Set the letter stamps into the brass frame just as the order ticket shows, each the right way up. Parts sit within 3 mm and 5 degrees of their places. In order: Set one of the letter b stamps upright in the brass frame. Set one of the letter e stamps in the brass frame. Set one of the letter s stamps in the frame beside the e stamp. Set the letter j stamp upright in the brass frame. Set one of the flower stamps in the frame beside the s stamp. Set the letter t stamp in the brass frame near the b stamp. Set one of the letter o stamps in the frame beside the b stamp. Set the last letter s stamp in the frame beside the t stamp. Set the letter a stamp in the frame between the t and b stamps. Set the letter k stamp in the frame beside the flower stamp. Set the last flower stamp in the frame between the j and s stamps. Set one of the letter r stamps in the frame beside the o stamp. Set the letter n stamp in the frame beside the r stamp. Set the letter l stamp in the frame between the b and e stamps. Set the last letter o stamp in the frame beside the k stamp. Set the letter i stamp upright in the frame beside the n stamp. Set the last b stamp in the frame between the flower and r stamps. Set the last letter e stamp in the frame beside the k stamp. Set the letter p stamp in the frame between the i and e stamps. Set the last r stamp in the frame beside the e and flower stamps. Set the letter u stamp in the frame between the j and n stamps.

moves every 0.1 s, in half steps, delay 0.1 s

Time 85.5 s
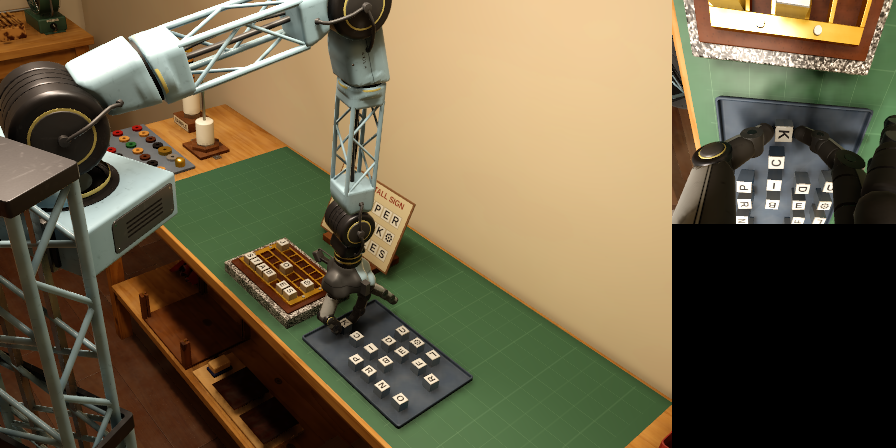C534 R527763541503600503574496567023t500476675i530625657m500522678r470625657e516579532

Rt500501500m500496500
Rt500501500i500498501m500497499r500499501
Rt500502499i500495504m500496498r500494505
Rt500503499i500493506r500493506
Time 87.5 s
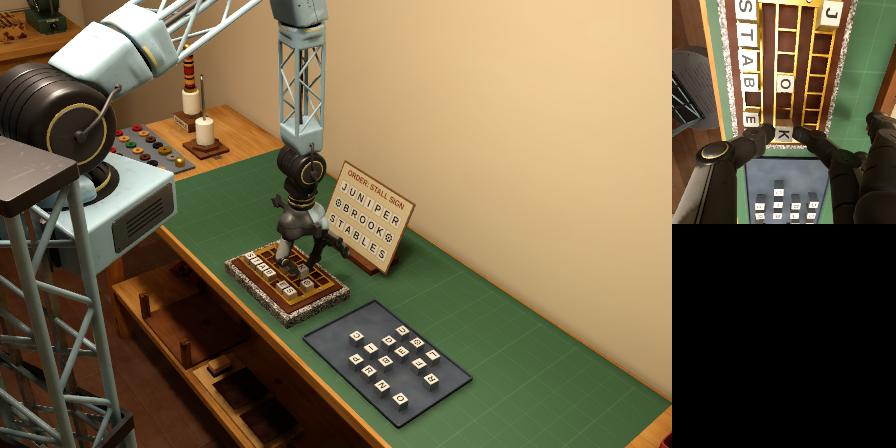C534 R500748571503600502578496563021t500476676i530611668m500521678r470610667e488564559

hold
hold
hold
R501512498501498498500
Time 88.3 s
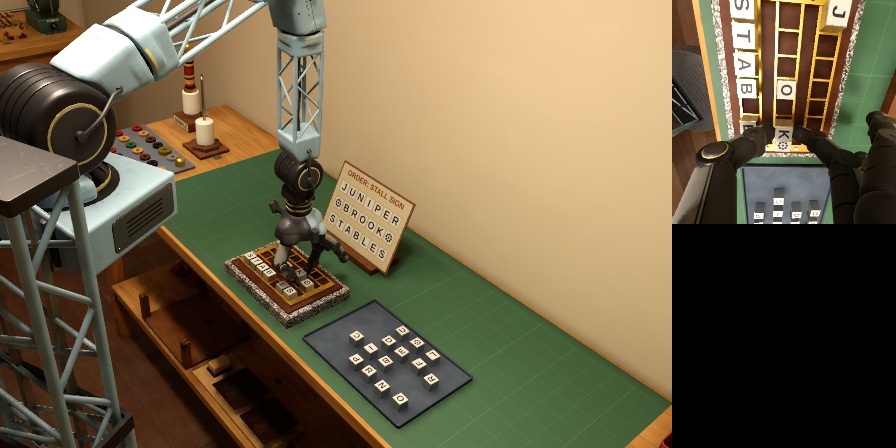C534 R500753572504600503577495564021t500476676i530611668m500521678r470610667e489569560

R499518497
R498510499
R500502500
hold
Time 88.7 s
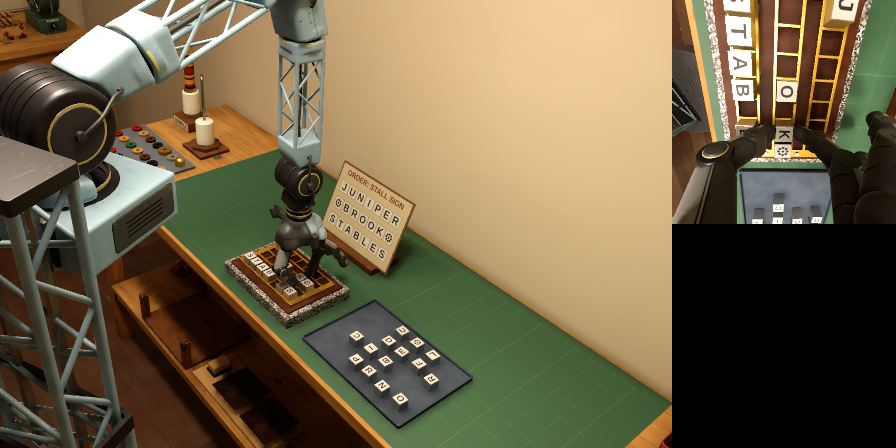C534 R500755571504600503577495564020t500477675i530611668m500521678r470610667e490571560

hold
Rt500501500m500498500
Rt500499500m500499500
Rm500501500
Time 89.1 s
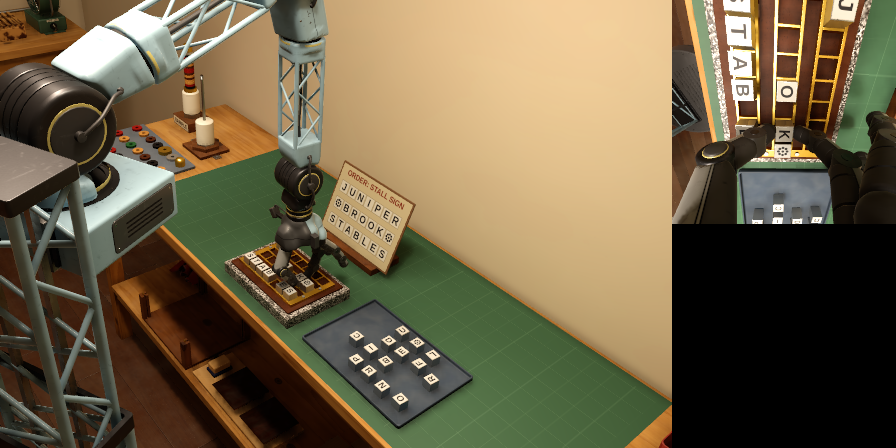C534 R500755571504600503577495564021t500477675i530611668m500522678r470610667e490571560

hold
Rt500498500m500501500
Rm500501500
Rt500497500m500502499
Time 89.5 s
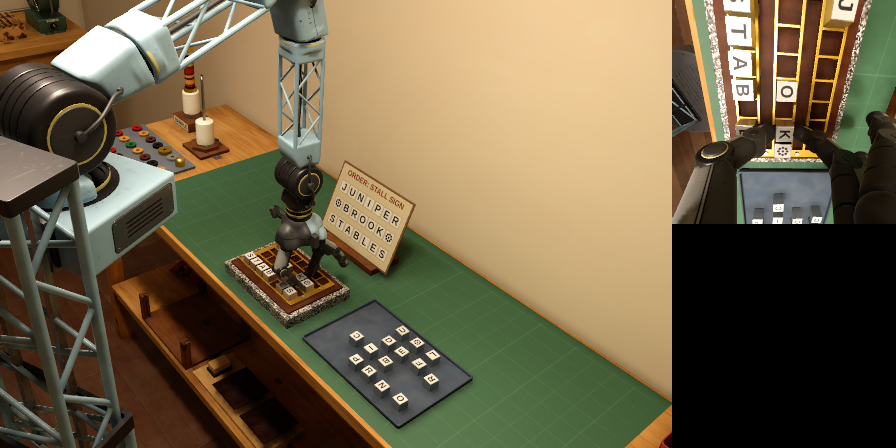C534 R500755571504600503577495564023t500477675i530611668m500523678r470610667e490571560

Rt500496500
Rm500501500
R498502499t500495501
R500502500
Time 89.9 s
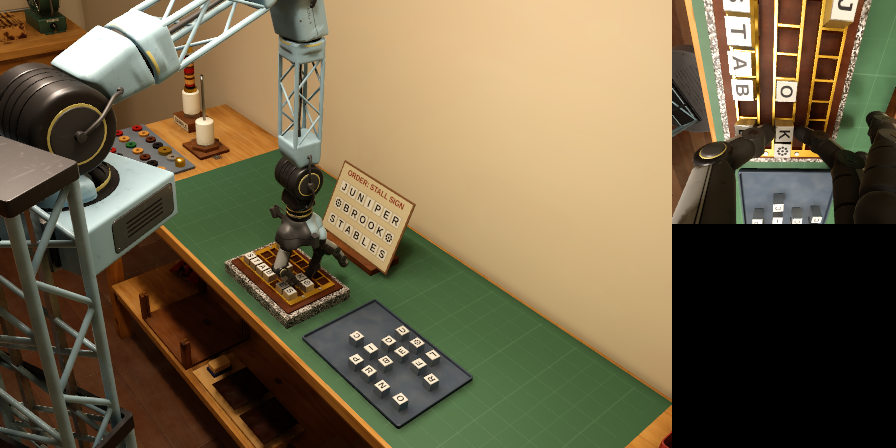C534 R500755572504600503577495564025t500476674i530611668m500524678r470610667e490571560

hold
R502498501t500495502
R500490500
R503482497
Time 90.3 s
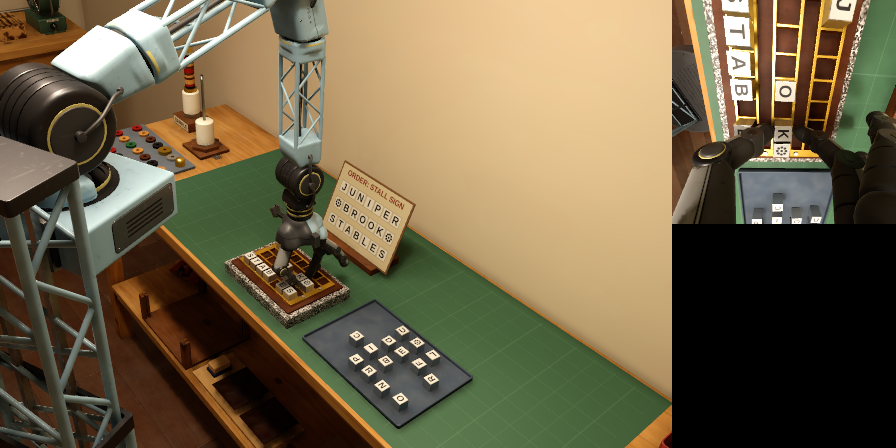C534 R500754572504600503577495564029t500472676i530611668m500524678r470610667e490570560

R509474495t500499500
R525474483t500502500i500502498r500503498
R551478466i500508494r500508495
R577486447i500511492r500509494
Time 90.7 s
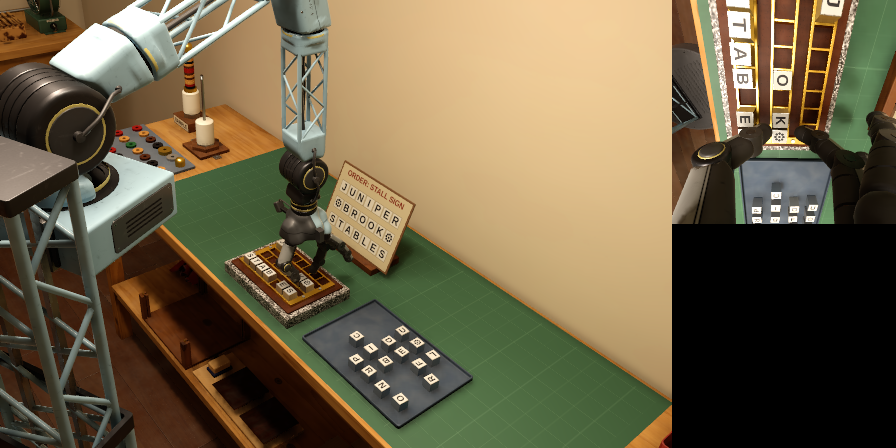C534 R508749567504600503577495564028t500473676i530615665m500524678r470615664e493565555

R599494433r500509494
R609500427i500507495r500507494
R611502426i500504497r500505496
R610506425r500502498
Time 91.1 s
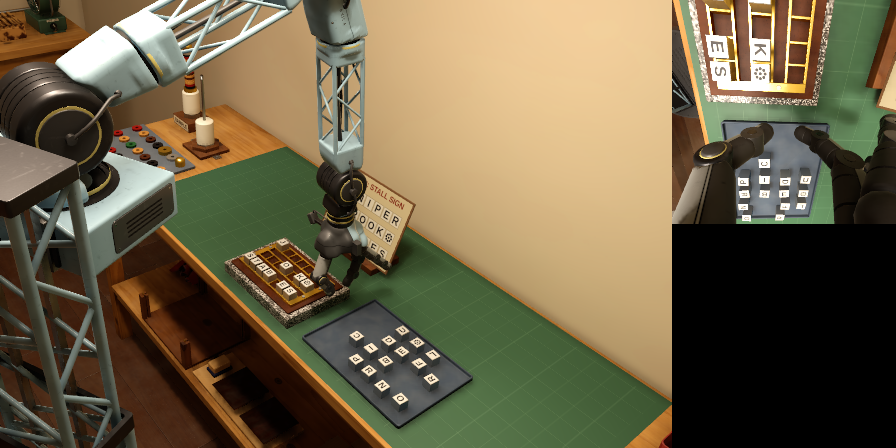C534 R532749551504600503577496564027t500474676i530624658m500524678r470621660e507566538

R611512426i500501499r500504496
R611518426r500503497
R611522426r500504497e550534424
R600524432i500502498
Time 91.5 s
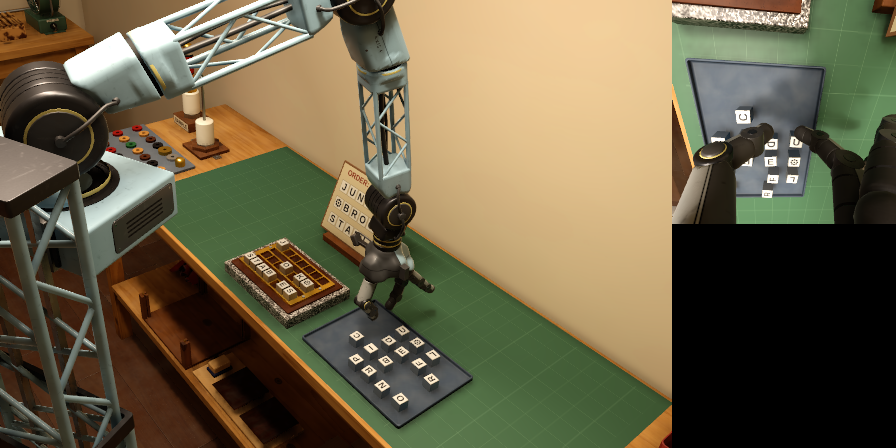C534 R556753535503600503577496564027t500474676i530623659m500524678r470623658e520573520

R585522445r500503497
R561518460r500501499
R533514476
R513508491i500503497
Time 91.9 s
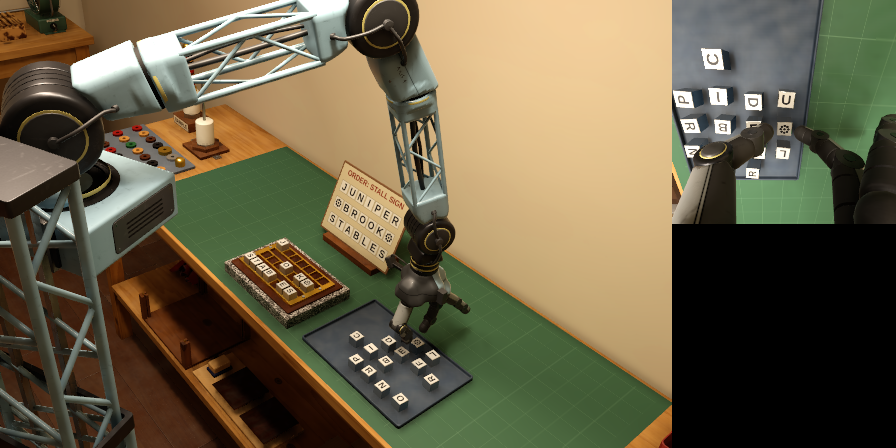C534 R567757527503600503577496564027t500474676i530623659m500524678r470625657e526579511

hold
hold
hold
R500514500
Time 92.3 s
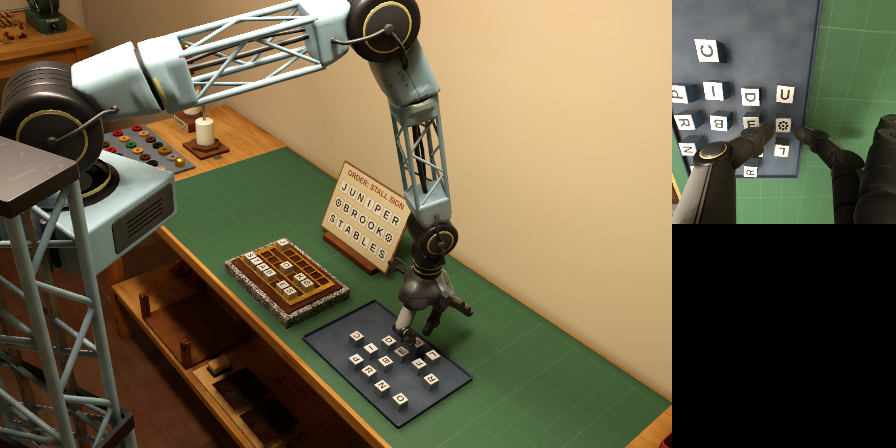C534 R567757527504600503577495564027t500474676i530622659m500524678r470625657e526580511

R500530500500502500500
R498532499
R500522500500500500500
Rt500499500
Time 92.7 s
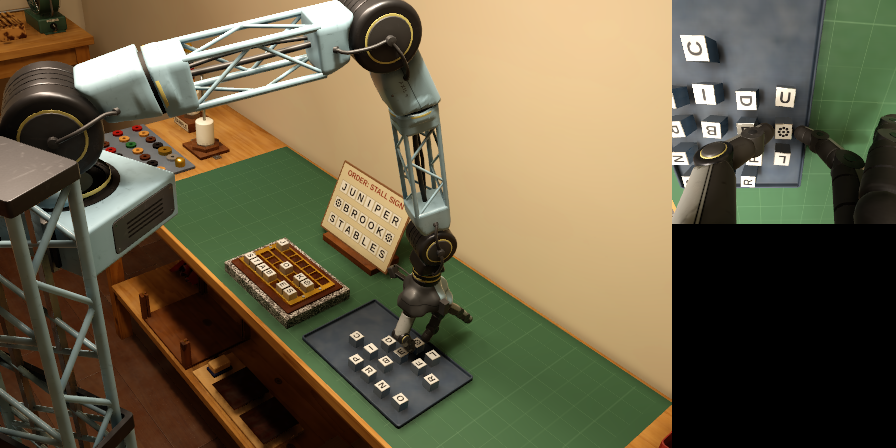C534 R567763527503600503577496563027t500474676i530622659m500524678r470625657e527585511

R498504499
hold
Rt500498500
hold
Rt500501500i500502498m500499500
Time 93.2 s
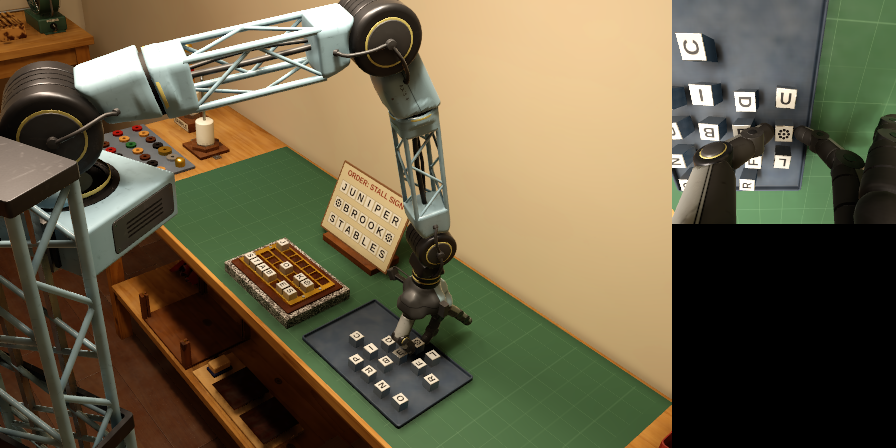C534 R567763527503600503577496563028t500473676i530622659m500524678r470625657e527585511

Rt500505500m500495500
hold
Rt500505500i500503497m500495500
Rt500501499m500498499
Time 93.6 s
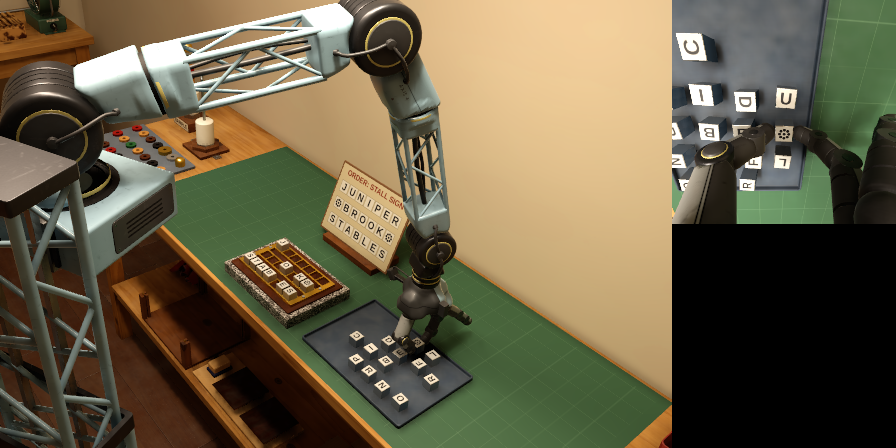C534 R567763527503600503577496563021t500477676i530621660m500521679r470625657e527585511

Rt500502499i500501499m500495498r500495504
Ri500499501r500493506
Rt500504499i500498502m500494498r500493506
Ri500498502r500492506
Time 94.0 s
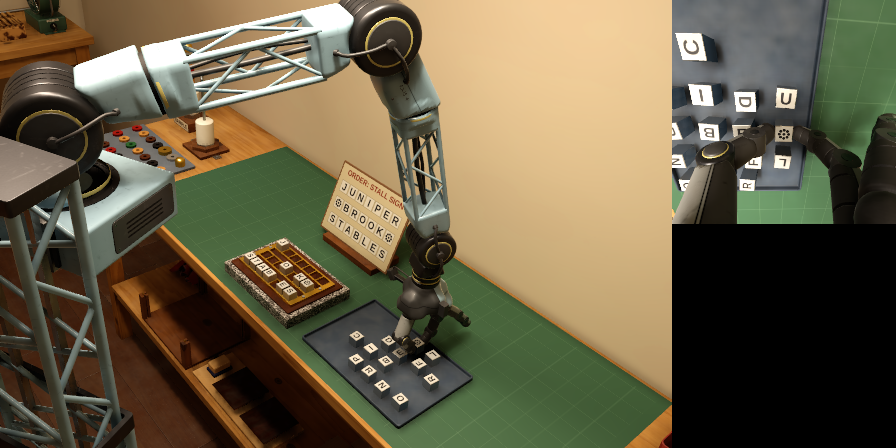C534 R567763527503600503577496563020t500477676i530619662m500520678r470619662e527586511

R499490502i500498502r500493505
R499480502
R497464503500502500500r500496503
R490452507500506500500
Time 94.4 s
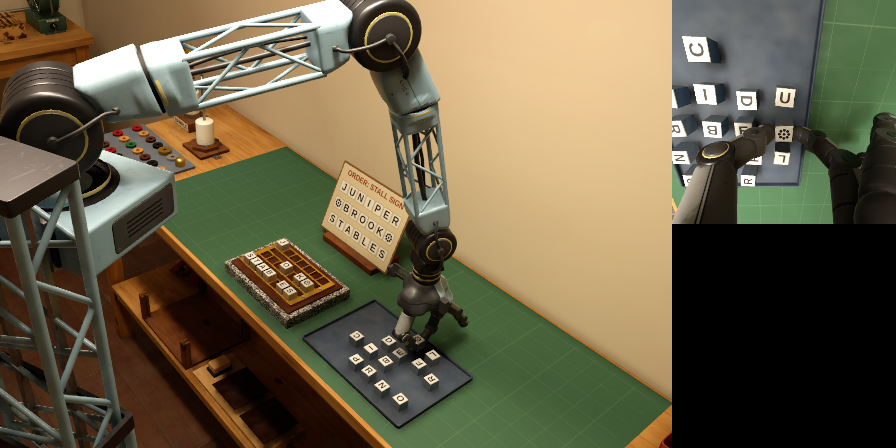C534 R567758527504600503578495562020t500477676i530617664m500521678r470612667e526582511

R472442522500514500500
R448444540499524502500
R426454560499536502500
R412468572500544500500
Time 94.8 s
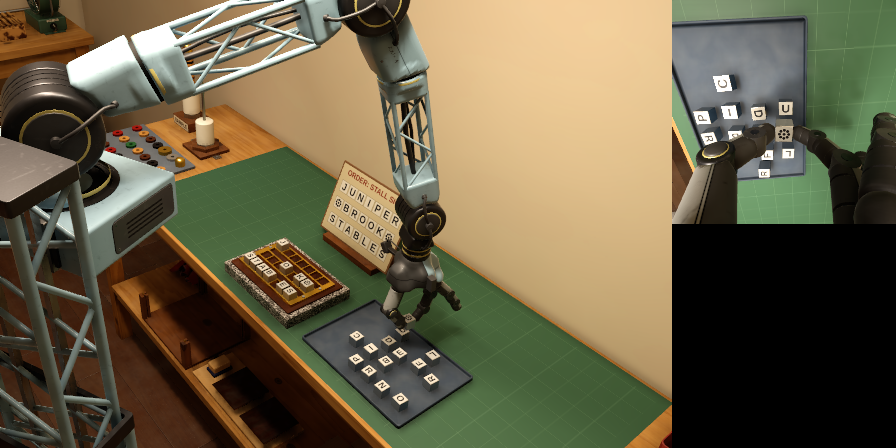C534 R554747537504600502590495544020t500477676i530617664m500521678r470611668e519569520

R405484577498548499500
R403494576497548501500
R402500578499548502500
R403500576500548500500
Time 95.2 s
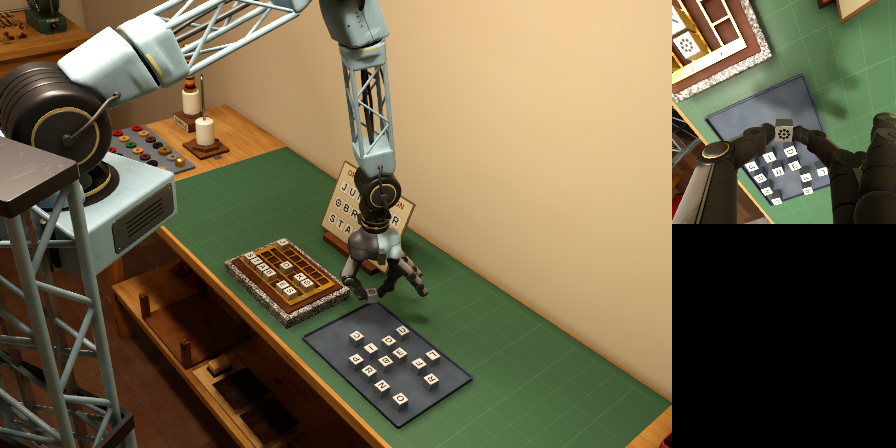C534 R536745552504600501599496513020t500477676i530617664m500521678r470611668e505565541

R403500576500546500500
R402498578499546502500
R405498577499546502500
R407500574500546500500
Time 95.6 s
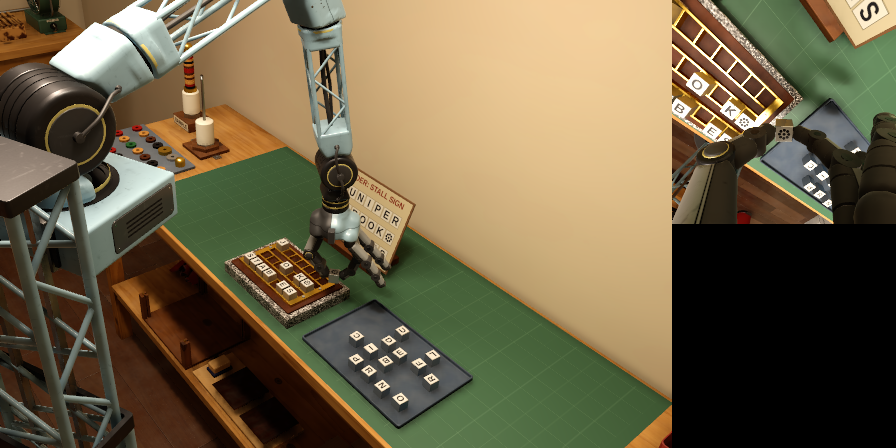C534 R515745569504600499597496477020t500477676i530617664m500521678r470611668e487564560

R409502573500544500500
R412502572498544499500
R414502572500542500500
R415504569500542500500
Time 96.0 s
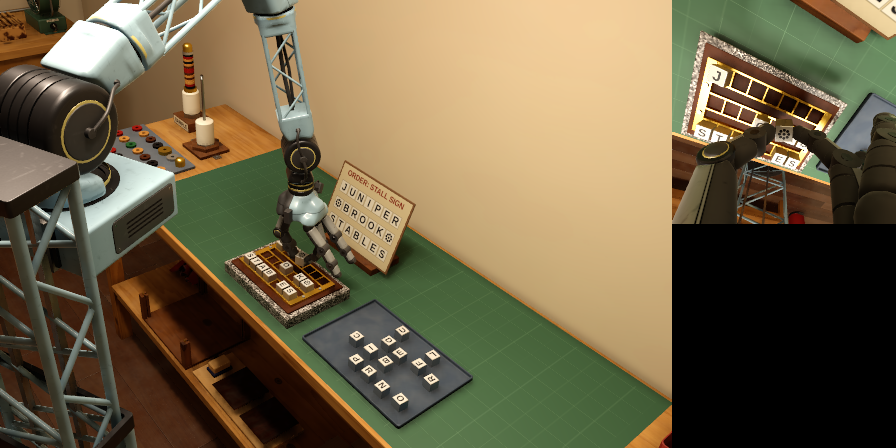C534 R495746585504600498584496446020t500477676i530617664m500521678r470611668e464565576

R421506561500540500500
R427508557500534500500
R440506549500528500500
R464504530500518500500
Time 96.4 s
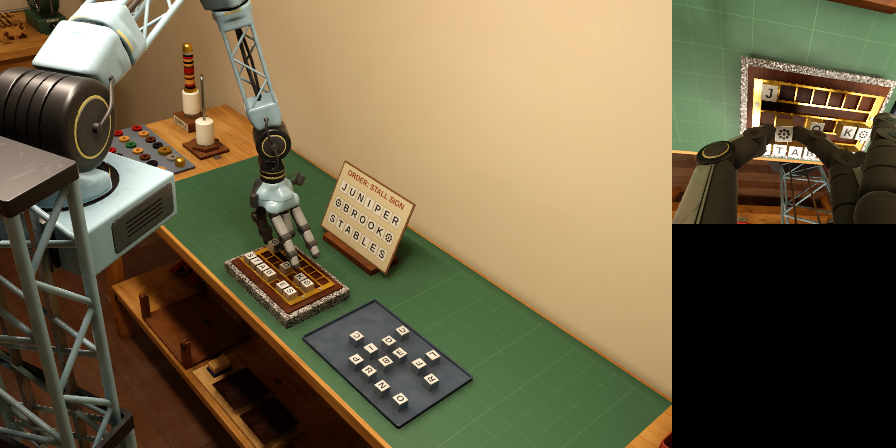C534 R479747597503600497566496425020t500477676i530617664m500521678r470611668e441569586

R483504512500508500500
hold
hold
R500498500500500500500
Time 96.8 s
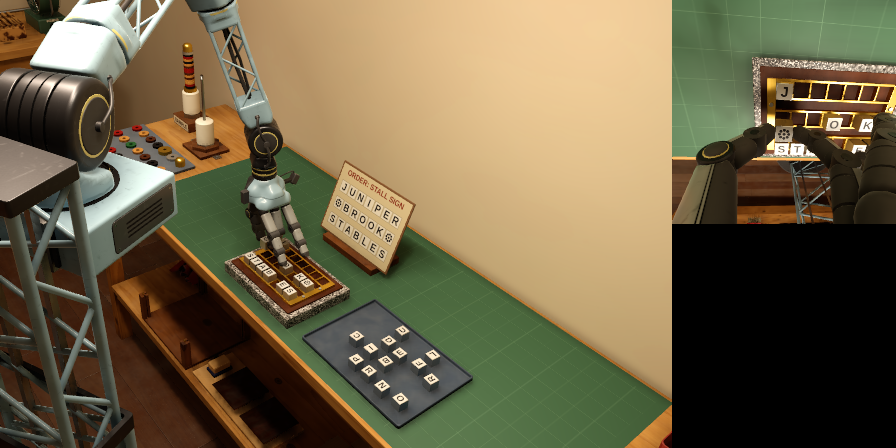C534 R477748599503600496564496423020t500477676i530617664m500521678r470611668e438570587

hold
hold
R502512501
R502524501501502498500
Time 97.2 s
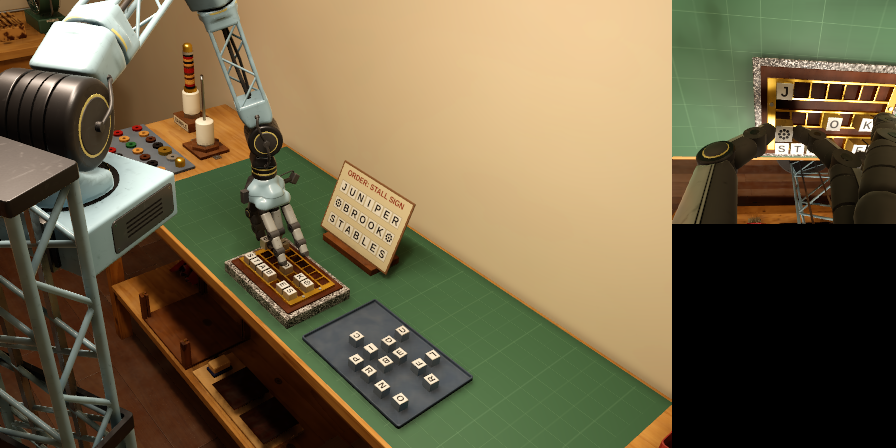C534 R477749599503600496563495423020t500477676i530617664m500521678r470611668e438571587

R500526500
R500522500
R500520500
R500518500
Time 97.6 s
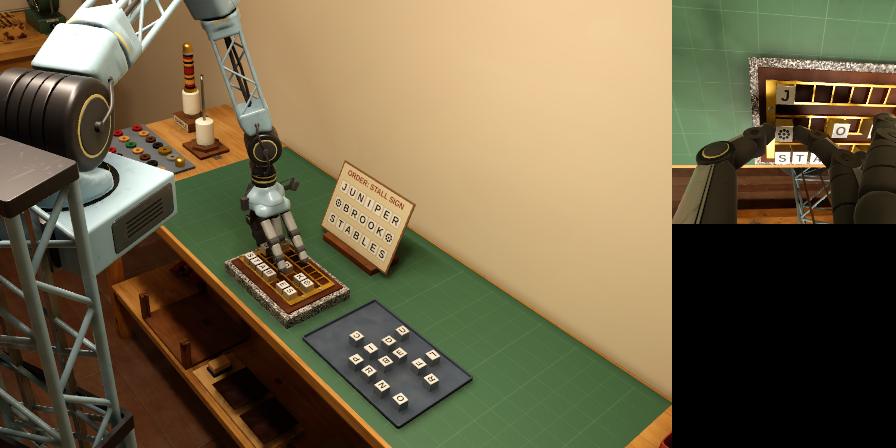C534 R477754599503600497563495422020t500477676i530617664m500521678r470611668e440576588

R500510500
hold
hold
Rt500503499i500499500m500496499
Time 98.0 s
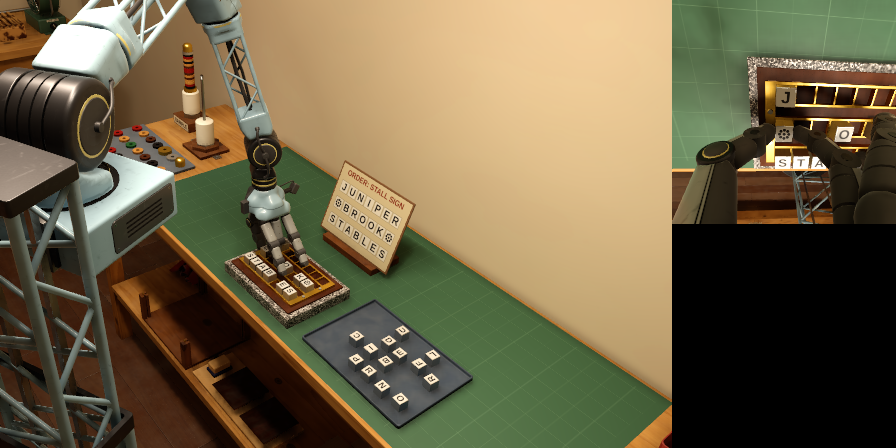C534 R477755599503600497563495422020t500477676i530617664m500521678r470611668e441576588

Rt500501500i500499500m500499500
Rt500499500i500501500m500501500
Ri500501500
R500502500t500498500i500500501m500501500
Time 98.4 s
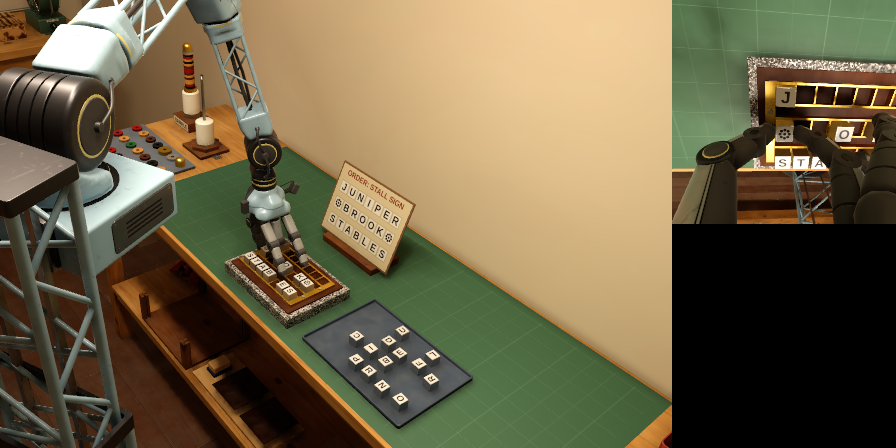C534 R477755599503600497563495422022t500477676i530617663m500522678r470611668e441576588

Rt500498500i500500501
Rt500496500m500502499
hold
Rt500496501i500501499
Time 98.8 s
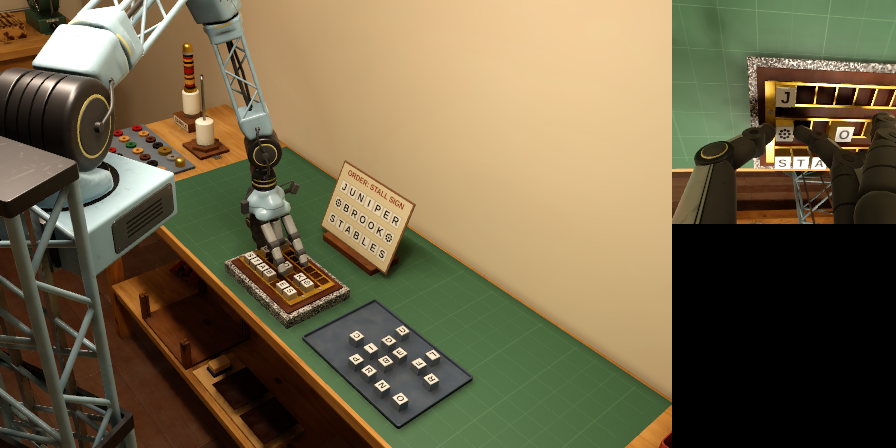C534 R477755599503600497563495422025t500475675i530616664m500524678r470611668e441576588

Rt500496501
Rt500499500i500504497r500507495
Ri500506495m500500501r500510492
R501498498t500501500i500506495r500511492
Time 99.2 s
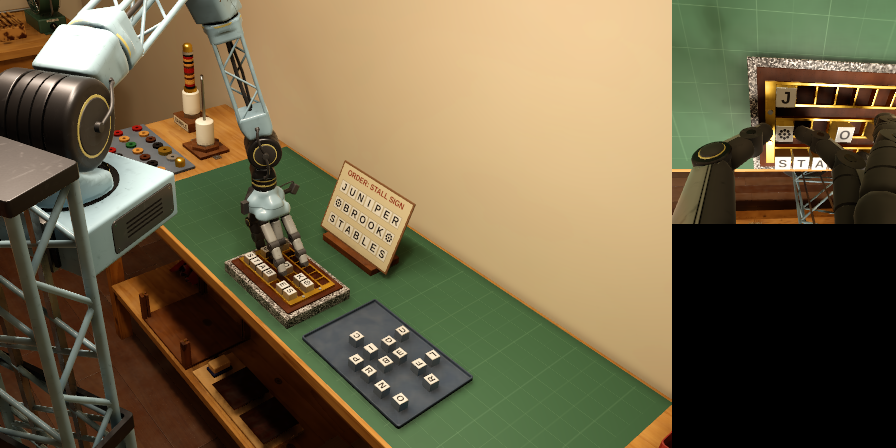C534 R477755599503600497563495422028t500473676i530621661m500525678r470617663e441577588

R501492498i500504496r500508494
R501486498r500505496
R504478495500502500500i500502498r500502498
R512472488500506500500e494478495
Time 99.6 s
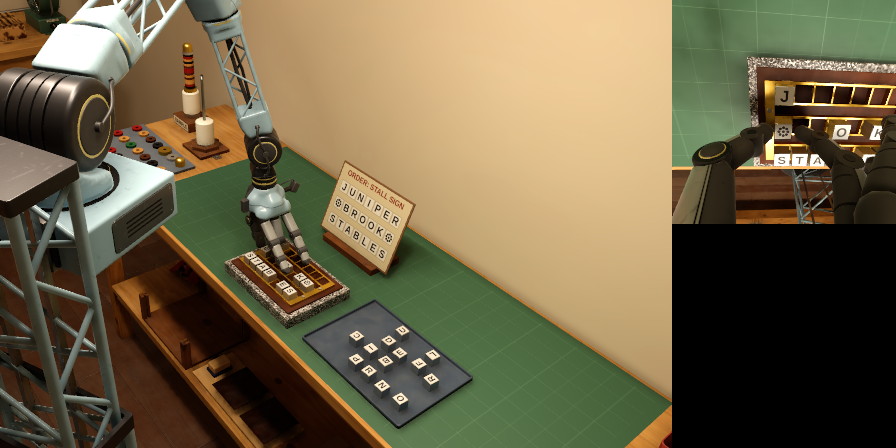C534 R478752598503600497562495422028t500473676i530624657m500524678r470622659e440574587

R532474469500516500500r500502498
R552482445500526500500r500504496
R573490423500534500500
R585496411500542500500
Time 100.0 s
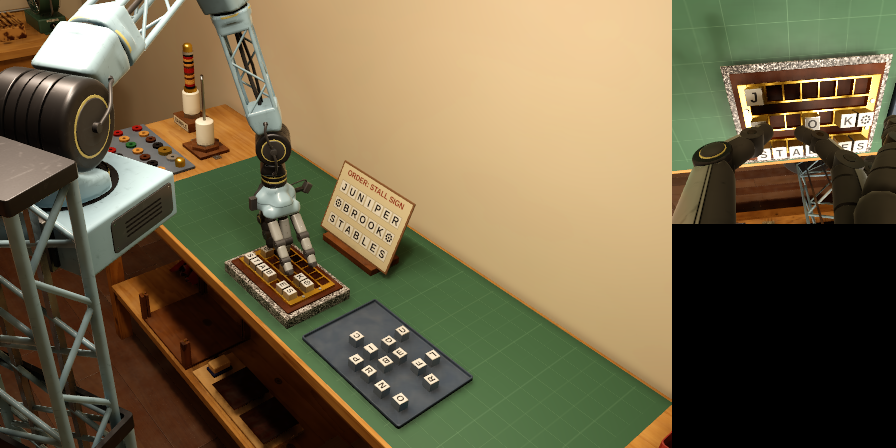C534 R488748587503600496547495412028t500473676i530625657m500524678r470622660e450570583

R590500405499546502500
R591500403499546502500
R593500404500544500500
R590500405500544500500
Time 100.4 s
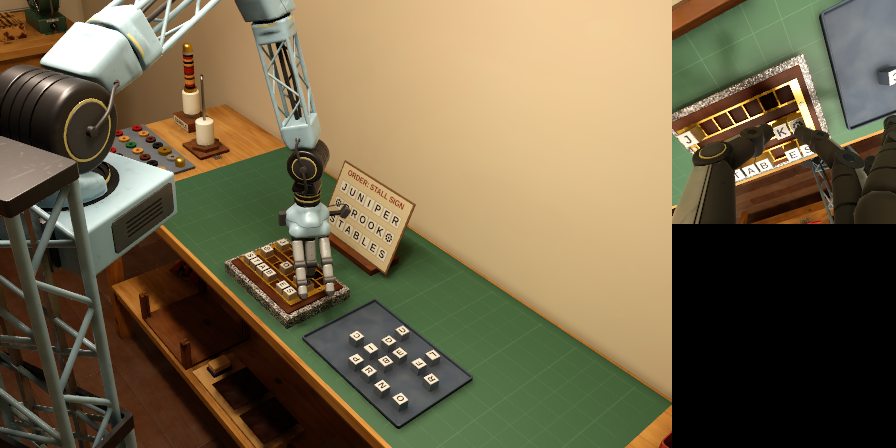C534 R511748564501600496510496401028t500473676i530625657m500524678r470622660e471570573

R590500405500546500500
R590500405500546500500e563516463
R590500405500546500500
R591500403500546500500
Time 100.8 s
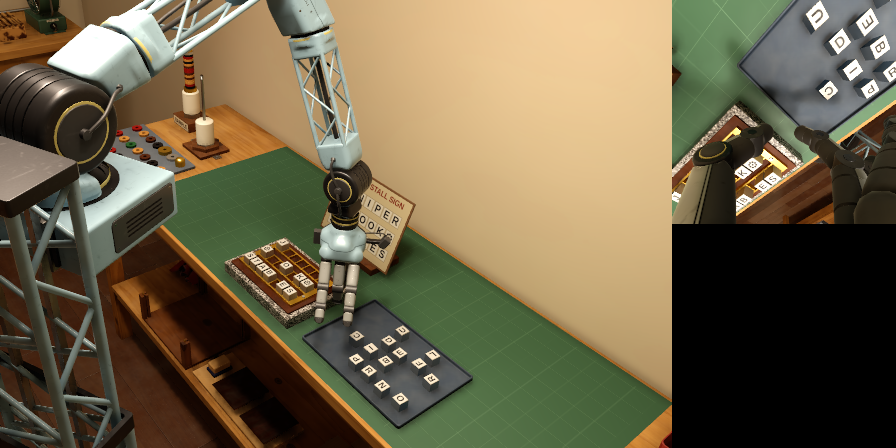C534 R528748546499600496480496402028t500473676i530625657m500524678r470622660e486573564

R591500403498544499500
R593502404498544499500
R590510405500544500500
R590516405501546498500e558548456
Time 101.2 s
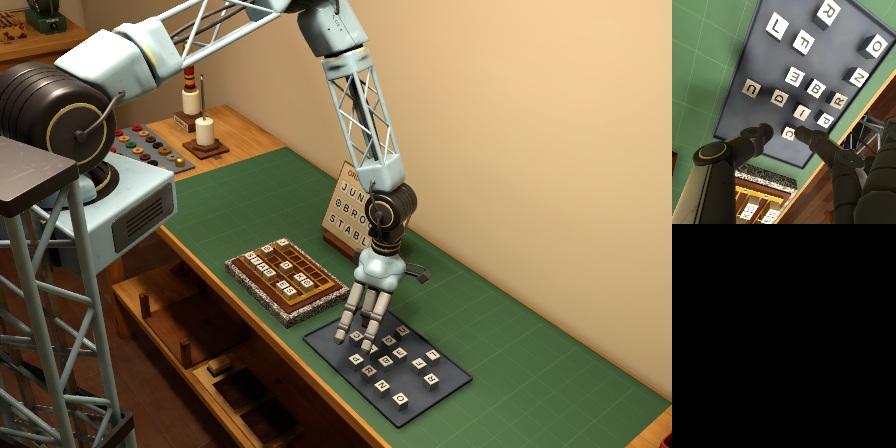C534 R548749525497600496448495415028t500473676i530625657m500524678r470622660e499580555

R591522403499546497500
R586524410500544500500
R576524421500536500500
R561522434501530498500
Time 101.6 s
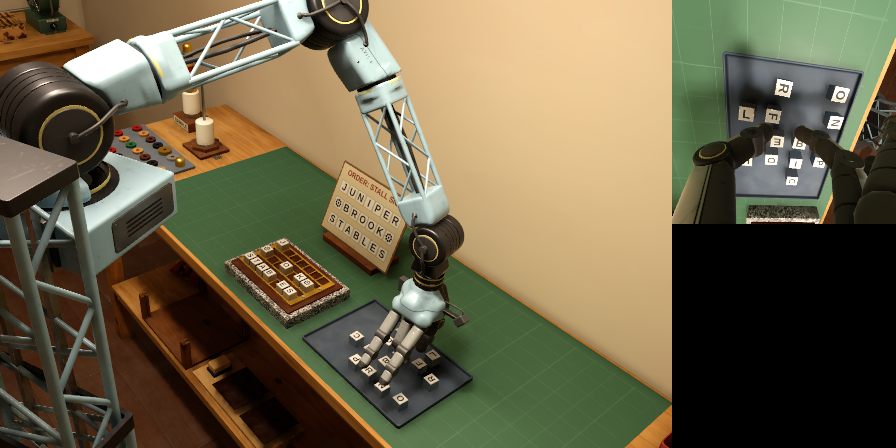C534 R568755504495600497422495438028t500473676i530625657m500524678r470622660e511593545

R538516460499520497500
R517510482
R506504496499502497500
R501502498
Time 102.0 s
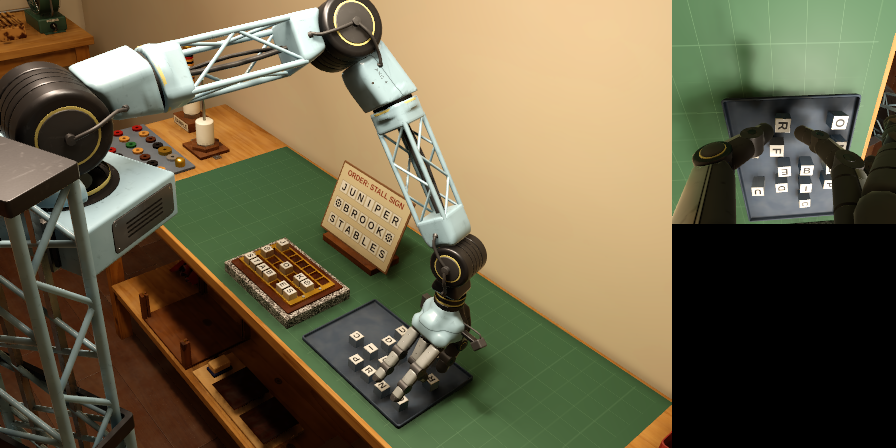C534 R572757500496600497418496444028t500473676i530625657m500524678r470622660e514597541

R498500499500500500500
hold
hold
R499514502
R498528504
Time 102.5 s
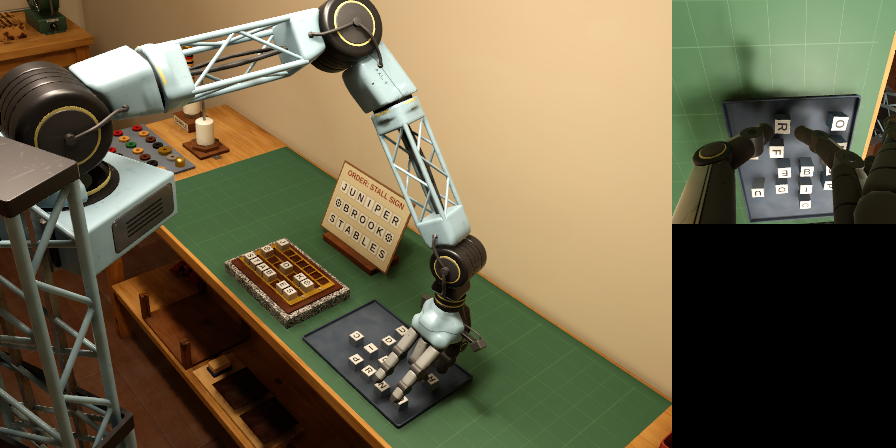C534 R572758500496600497418495443028t500473676i530625657m500524678r470622660e515598541

R498530504
R501520503
R500510500
hold
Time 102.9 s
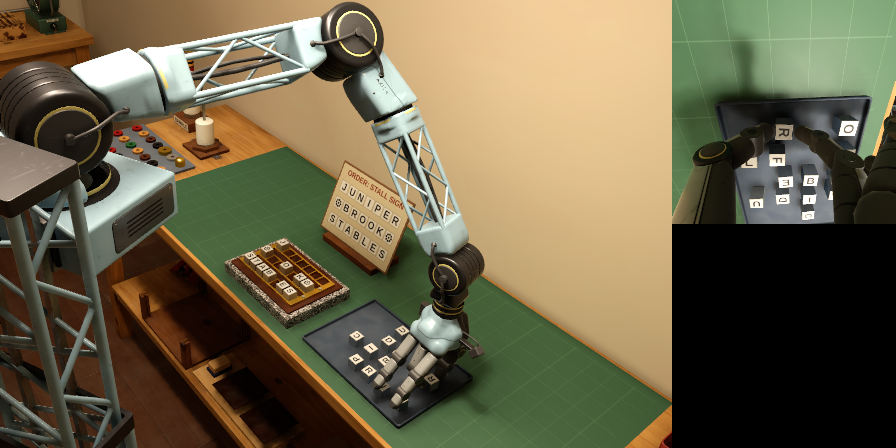C534 R572763500496600497418495443028t500473676i530625657m500524678r470622660e515602540

hold
hold
Rt500503500m500496500r500503497
Rt500505500m500494500
hold
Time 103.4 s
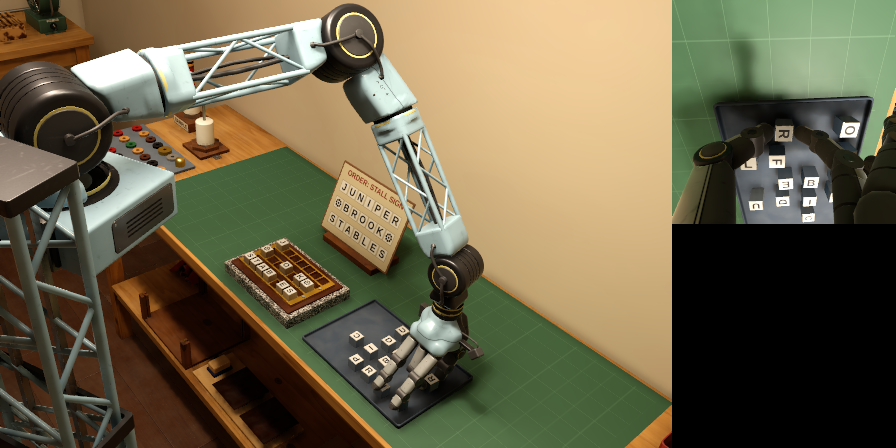C534 R572763500496600497418495443023t500475676i530625657m500522679r470621660e515602540

Rt500505500m500496499
Rt500502499i500498502m500495498r500503498
Ri500494505m500494498r500499500
Ri500493506r500498502
Ri500492506m500495498r500495504
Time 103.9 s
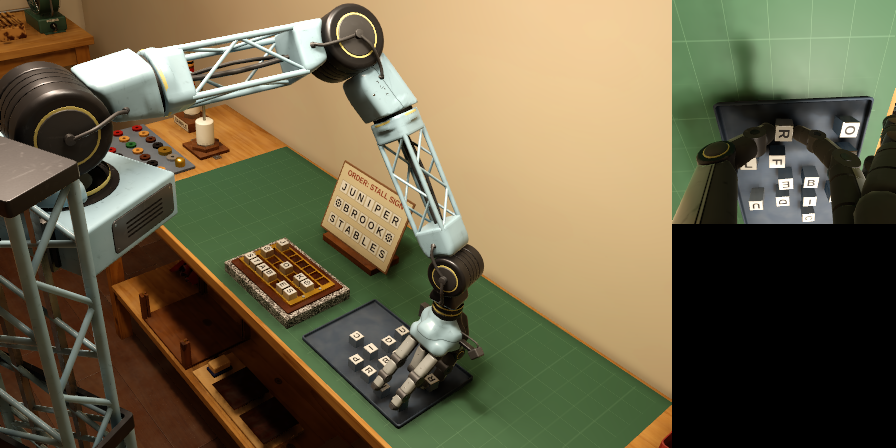C534 R572763500496600497418495443021t500476676i530620661m500520678r470620660e515602540

R500494500i500492506r500492506
R500484500t500503499i500493505r500495504e495490506
R497468503500496500500m500497499r500496503e491476509
R492456507500492500500i500497502r500496503e489462510
